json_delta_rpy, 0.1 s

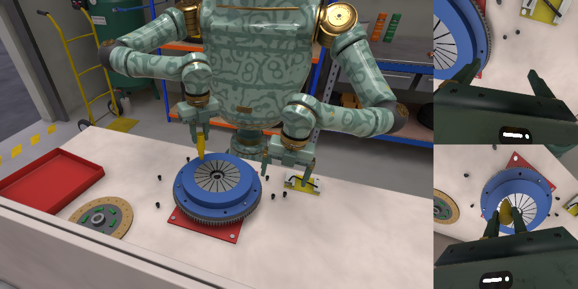R 369 -85 209, 1 0 -100, -71 71 0, 26. L 397 180 152, 0 -4 -100, 1 100 -4, 102. Base. Camera 925 170 642, -75 -27 -60, -33 94 -1

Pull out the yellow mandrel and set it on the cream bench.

{"right": {"position": {"x": -9.3, "y": -21.9, "z": -3.8}, "grip": 0.00}}
